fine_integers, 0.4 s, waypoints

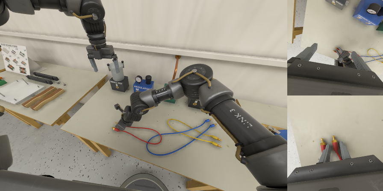R 429 195 869, 16 49 -86, 95 -31 0, 30. L 576 262 1170, 0 0 -100, 0 -100 0, 110. Base. Camera 132 10 1431, 71 8 -70, 11 -99 0
42889,19490,86883,-22336,-16139,-6229,2984,57599,26207,116952,31409,-1,-11,11000,0,0,0

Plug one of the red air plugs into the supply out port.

42910,19504,86874,-22338,-16133,-6228,0,57596,26195,116955,31411,0,-8,11000,9,0,1
